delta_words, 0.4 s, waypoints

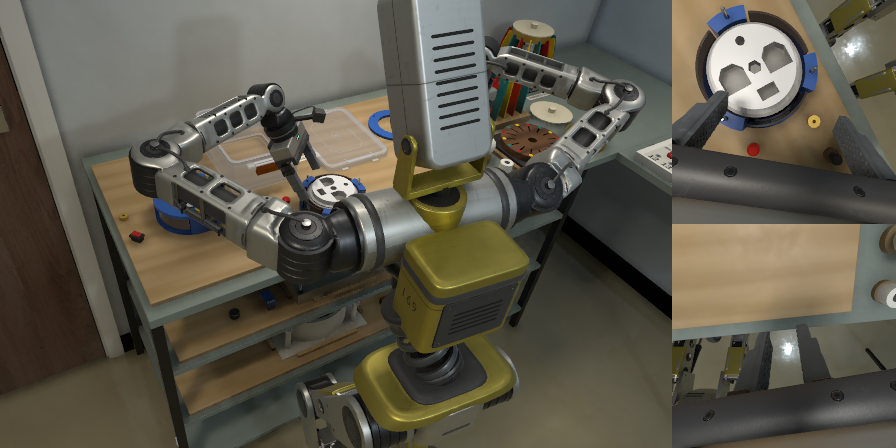R 353 719 1143, 1 100 0, 80 0 61, 26. L -5 769 1008, 46 88 -8, -18 0 -98, 106. Base. Camera 1705, 5 66 75, 100 -7 0

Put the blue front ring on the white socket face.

R right 0 L right 0 tipaway 0 B500500530
